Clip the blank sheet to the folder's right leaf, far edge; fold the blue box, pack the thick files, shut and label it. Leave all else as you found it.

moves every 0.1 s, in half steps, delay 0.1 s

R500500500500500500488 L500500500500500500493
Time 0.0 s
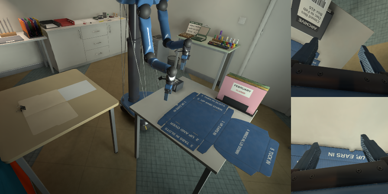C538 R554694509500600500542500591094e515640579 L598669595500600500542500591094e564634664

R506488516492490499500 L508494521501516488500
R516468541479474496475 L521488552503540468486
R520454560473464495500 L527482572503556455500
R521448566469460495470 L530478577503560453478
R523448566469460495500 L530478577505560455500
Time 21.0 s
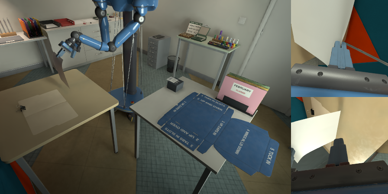C538 R329664614477567429520574564000e397666696 L324641560441561447454421459002e426635619

B532496500
B532496500
B530496501
B527497501
B521497500
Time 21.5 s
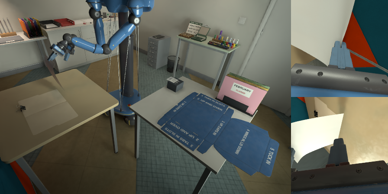C538 R319665598478567429520574564000e387666681 L314641544442562447454421459002e416635604

B514498500
B507499500
B504500500
B506500500
B512499500
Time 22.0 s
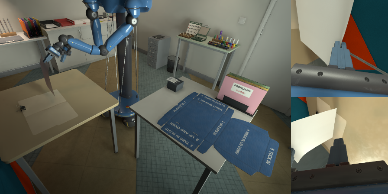C538 R315665591478567429520574564000e383666674 L310641537442562447454421459002e412635598

B518498500
B524498501
B529498501
B532498501
B534497501
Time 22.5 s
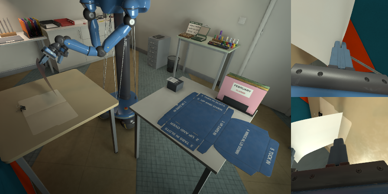C538 R311665584478567429520574564000e378666665 L306641530442562447454421459002e407635588

B535497501
B535497500
B534497500
B532497501
B529498501
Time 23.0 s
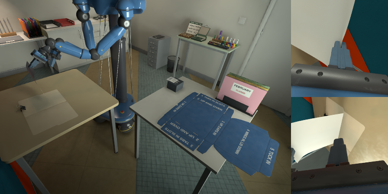C538 R301665566478567429520574564000e368666648 L296641512442562447454421459002e398635571

B526498501
B521499501
B515499500
B509499500
hold
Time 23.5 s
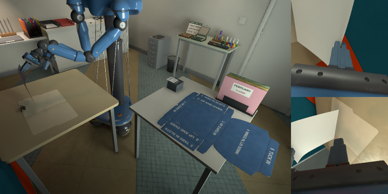C538 R294665552478567429520574564000e361666636 L289642498442562447454421458002e391635560

hold
hold
hold
hold
hold
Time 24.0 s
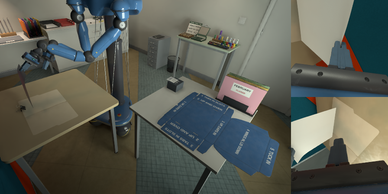C538 R294664553478567429520574564000e361666636 L289641499442561447455421459002e391635559

hold
hold
hold
hold
hold
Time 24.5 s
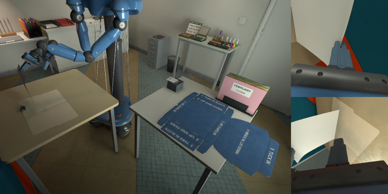C538 R294665552478567429520574564000e361666635 L289641498442562447455421459002e391635559

hold
hold
hold
L492530497
L487558495
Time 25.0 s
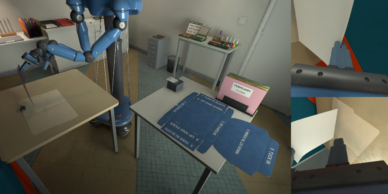C538 R294665552478567429520574564000e361666635 L289642498442561447455421459002e391635559

R498500498500502500500 L503560508
R493500495500506500500 L523548524
R480502486502516500500 L531536527
R468502477504524498500 L529524525
R459502470504530498500 L525520524
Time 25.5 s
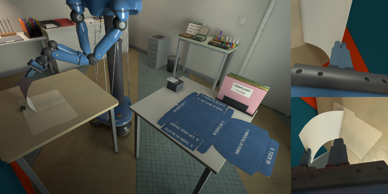C538 R290665550473568432526573563000e360666635 L292656502442561447455421459002e396642562

R453504469502534498500 L522522522
R453504469502536498500 L522520520
R455504468504536498500 L522518522
R457504470504534498500 L524518522
R457504468504534500500 L526520521
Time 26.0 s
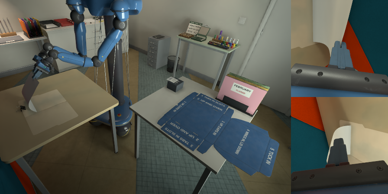C538 R278666541454571446547571553000e350666625 L299661508442562447455421459002e403649567

R456508460502528500500 L529528525
R457514450502520500500 L533538531
R460522442502512500500 L540550536
R463528431 L544558540
R470532425 L542560540
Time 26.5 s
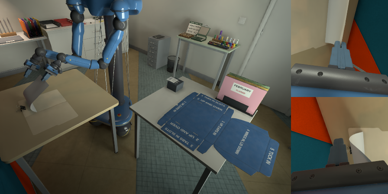C538 R266671527445572458557569544000e341663612 L308672517442562447455421458002e414656572

R480532422 L540560538
R490532421 L538558534
R498534420 L535556531
R504534423 L531552529
R511534427 L529548525
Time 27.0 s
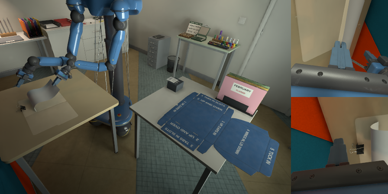C538 R262680505445572458557569544000e335657598 L319688527442561447455421459002e428663579

R515532432 L525546524
R518532438 L522546522
R520532444 L520544518
R521532450 L518542516
R521530452 L516542514
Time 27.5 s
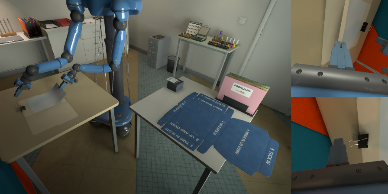C538 R266689487445572458557569544000e333650585 L325701532442562447455421459002e437665582

R520528458 L513538513
R513516474 L509522507
hold
hold
hold
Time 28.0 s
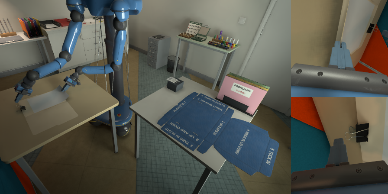C538 R269694480445572458557570544000e333645578 L328708534442562447455421458002e440665583

hold
hold
hold
R500498502
hold
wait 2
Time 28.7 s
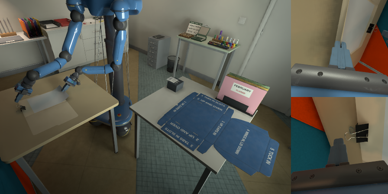C538 R269694480445572458557569544000e333645578 L328708534442562447455421458002e440665583

R489520491500502500500
R480540484
R485540487
R493534495
R500530500
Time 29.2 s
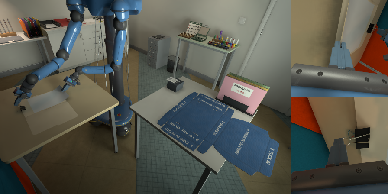C538 R266701478445572458557569544000e330641574 L328708534442562447455421458002e440665583

R500530502
R500544504
R500554504
R500556504
hold
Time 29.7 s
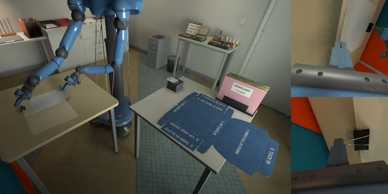C538 R266703477443569456555572542000e329637571 L329707536442561446455421459002e440665583

hold
R507540509 L498502496
hold
L487502487
R507540507505500491500 L473504475
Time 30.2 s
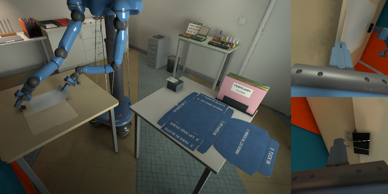C538 R265705477442569456555572542000e329636570 L328707535442561447455421459002e440665583

L467504469
L467504469
L471504469
L473504473
L476502478
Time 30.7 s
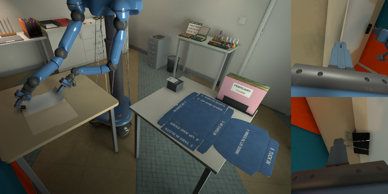C538 R265705477443569456555572542000e329637570 L320707528442561446455421459002e431663580

L480502480
L486504485
hold
hold
hold
hold
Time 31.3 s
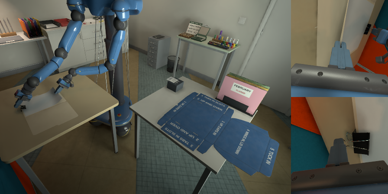C538 R265705477442569456555572542000e329637570 L317707525442561447455421459002e427662578

L495504494
L495506492
L495508492
L495506494
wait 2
R507522507
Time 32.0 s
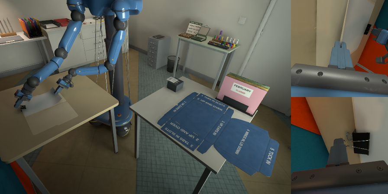C538 R265705477442569456555572542000e329637570 L317707525442561446455421459002e426662578

R507504507
R505488506
R502474504
R502456502
R502448502 L500500500500500500520
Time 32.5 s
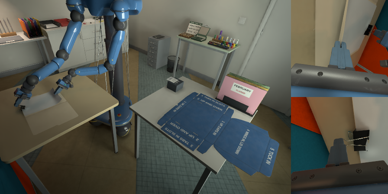C538 R266701477444571458557570543000e330641573 L316708524442562447455421458002e427662578

R500466502
hold
hold
hold
hold
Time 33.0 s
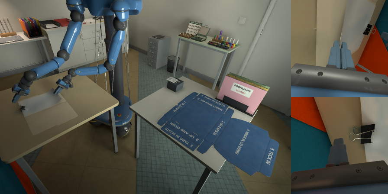C538 R266694478445572458558569544000e331642575 L316708524442562447454421458013e426662578

R504492502 L502498502
R514460515 L509498509
R525430532 L518498516
R532428555 L527494523
R532438573 L535492531
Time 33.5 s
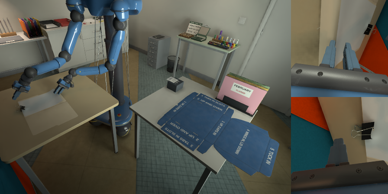C538 R269686481445572458558569543000e333646579 L318708526442562447454421458022e429663579

R529446584 L539484530
R527450586 L541474524
R527456584 L541458510
R527458584 L542440496
R524458582 L545426485
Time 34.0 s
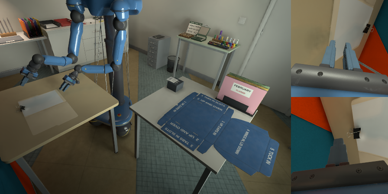C538 R277670503445572458557569543000e340657596 L329701532442562447454421459022e441665583

R524460580 L546418479
R528466576500504496500 L548420475504494504500
R531472567497508492500 L551428473509486507497
R534480557495514488500 L559440472513476509500
R539488550494518483500 L567452471517468512500
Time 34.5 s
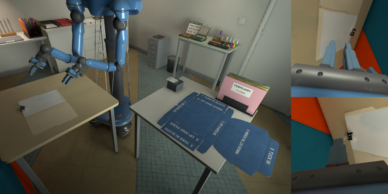C538 R285660524446573458560568541000e345663608 L343680527443562446459422454022e448666584

R544498540492522479500 L573466470524458518500
R547504531487526475500 L577476470528450519500
R549510527487530469500 L581484470532444521495
R551512523487530467500 L585490469535440525491
R552514519487532467500 L586494471535438525500
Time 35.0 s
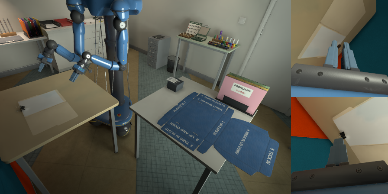C538 R297659535454580462581556518000e348664613 L363671518456567441497433426014e453666586

R552514519485532469500 L586492471535438525500
R552512519485532469500 L586492471535438525500
R552512521487532467500 L586492473535438525500
R552512519485530467500 L584492475537438524500
R552512519485530467500 L584492473537438524491
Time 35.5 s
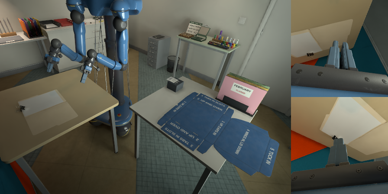C538 R312663540467587462594529484000e351665618 L388668511472578444556466424009e454666587

R552510519485532467500 L584492473535438525500
R548510515487530469500 L578494476532442521500
R529506509492518483500 L547494487519466512500
R508502503497506494500 L516498496506488503500
hold
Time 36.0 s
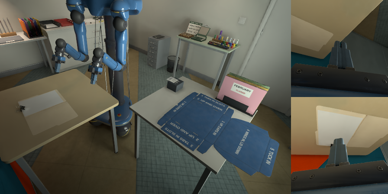C538 R324666544480588458591501458000e354666627 L408666505480588457590500457000e451666582

hold
hold
hold
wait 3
L500496504
L502496504
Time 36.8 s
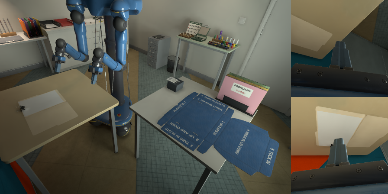C538 R324666544480588458591500458000e354666627 L408666505480588457591500458000e451666582

hold
hold
hold
B500501503
B501504510
B502508519
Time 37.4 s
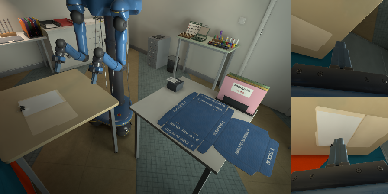C538 R324666544480588458591500458000e354666626 L408666505481588457591500458000e451666582

B503512527
B504515534
B505518541
B506521548
B506524555
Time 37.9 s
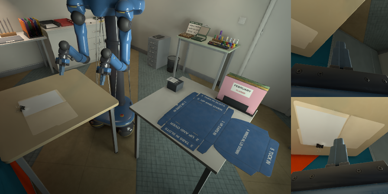C538 R340666530485588456595500469000e361666615 L428666501486588455595500469000e462666582

B507526561
B507528566
B507530570
B508532574
B508533576
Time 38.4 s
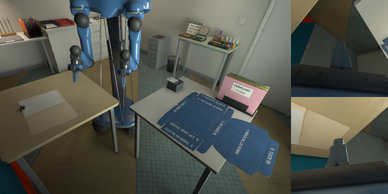C538 R378666506497588453600500492000e378666594 L471666499497588453600500493000e484666586

B508534579
B508535580
B508535580
B508534580
B508533578
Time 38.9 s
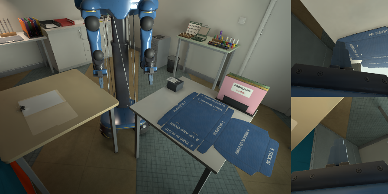C538 R433666490511588455597500523000e406666574 L523666512511588455597500523000e510666599

B508532576
B507531572
B507529569
B507527564
B507525558
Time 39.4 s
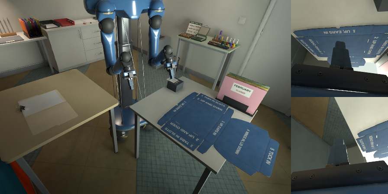C538 R487666492523588460587500550000e437666563 L567666538524588460586500550000e529666617

B506523552
B505520546
B505516539
B504513532
B503510524
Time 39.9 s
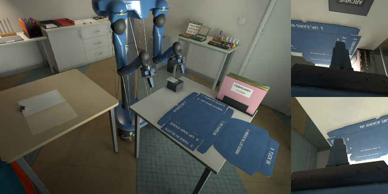C538 R520666500530588464576500565000e459666562 L590666560530588465576500565000e538666632

B502507515
B501503507
hold
hold
hold
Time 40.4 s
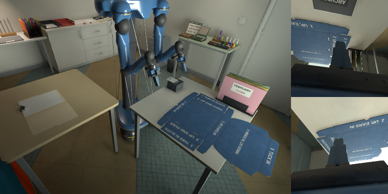C538 R531666505532588466572500570000e465666562 L597666570533588467571500570000e541666637

hold
hold
B501500500
B506500500
B514500500
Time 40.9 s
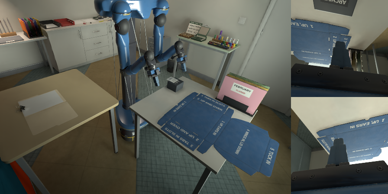C538 R531666505533588466572500570000e465666562 L597666569533588467571500570000e541666637

B522500500
B529499500
B533499499
B535500499
B534500500
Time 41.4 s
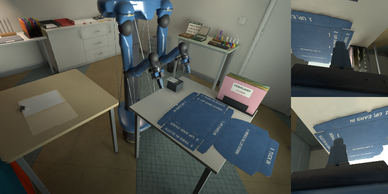C538 R539666495533588466572500570000e473666553 L606666560533588467571500570000e549666627

B531500500
B525499500
B519500500
B512500500
hold
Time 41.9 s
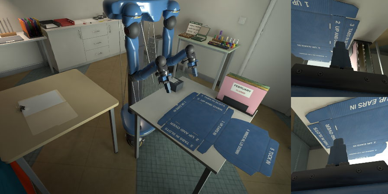C538 R551666483532589467572500570000e484666541 L617666548533588467571500570000e560666616

hold
R490532477502498504500 L506532499504498504500 B500500500
R487570449505498510500 L517568494511498505500
R487584435507498513500 L523584492513498507500
R487582435507496513500 L523584492511496507500
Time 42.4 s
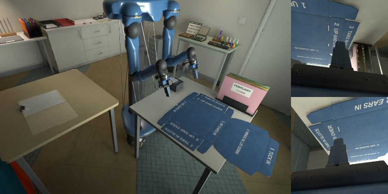C538 R549673478530590469571501570000e485666540 L619673547531590470571499570000e561666615

R486580439505498512500 L521580494511496507500
R484580441505498512500 L519578494511496507500
R482578442505498512500 L519576494511496507500
R484574443505498510500 L519572494511498507500
R492546465503498506500 L512544497
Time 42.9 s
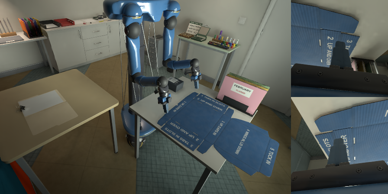C538 R546696460519595476569504572000e488666534 L626696545525595482569496573000e563666613

R497514488 L504512498
hold
R498496502500500500500
L500498502
R502506500500500502500 L500506500
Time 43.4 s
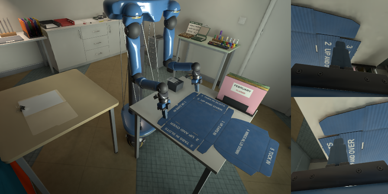C538 R544702456517596477568505573000e489665532 L627702544524596484569495573000e564666612

R502534500502500504500 L502532498504498502500
R500558500505500506500 L500558500507498505500
R498552502 L500552500
R498532502 L498532500
R492514501 L494514501
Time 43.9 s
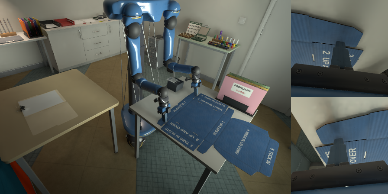C538 R545712456514597480568505573000e490665532 L627712544521597487568495573000e564666612

R484504500500502500500 L488504497500502500500
R470506497 L475504492
R455506497500504500500 L465506490500504500500
R447506497 L459506488
R447506497502504502500 L457506488500504502500
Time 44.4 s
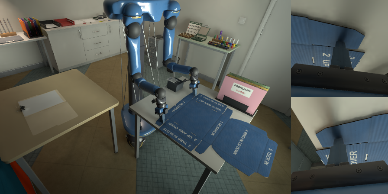C538 R541713455515597479569505572000e487666534 L624713543522597487569494573000e562666614

R447506497 L456506486500504502500
R452506499500502502500 L460506486500504502500
R470506499 L475506492
hold
hold
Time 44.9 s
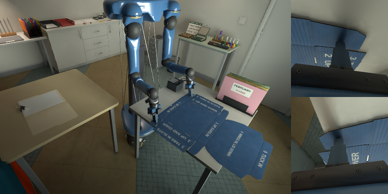C538 R528713455515597479571505570000e484666538 L614713540521597486571495570000e560666616

hold
R488506503 L494506499
R481506506 L490506497
R479506506 L489506495
R479508506 L489508495
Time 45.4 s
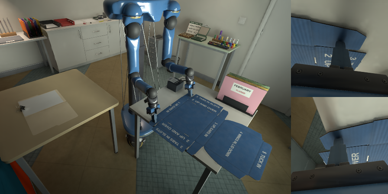C538 R525713456514597479571505570000e483666539 L613713539521597486571495570000e560666616

hold
R492508503
hold
hold
L512492515496500496500
L527480529493500491500
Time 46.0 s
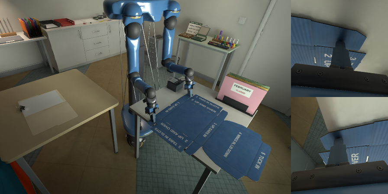C538 R523713456514597479571505570000e482666541 L612713539521597486571495570000e560666616

L547482543495500490500
L554494553
L540510538500500498500
L518522516
L500518500502500498500
